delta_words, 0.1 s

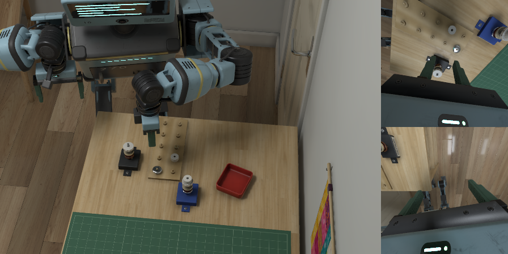R -377 1384 1315, 0 100 0, -99 0 -13, 110. L -104 1436 1202, 1 100 1, 12 1 -99, 43. Base. Camera 1560, 1 76 65, 100 -1 0

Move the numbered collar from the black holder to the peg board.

R right 0 L left 28 cw 22 B500500500
